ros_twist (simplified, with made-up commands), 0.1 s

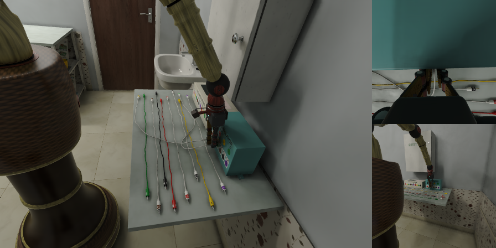R 669 -334 62, 13 -5 -99, -32 -95 0, 11. Base. Camera 207 -769 604, 46 66 -60, 86 -50 11

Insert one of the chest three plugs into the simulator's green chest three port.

twist: {linear: {x: -0.028, y: 0.012, z: -0.020}, angular: {x: 0.04, y: 0.07, z: 0.01}}
gripper: {position: 0.000}
cmd_vel: {linear: {x: 0.000, y: 0.000}, angular: {z: 0.00}}
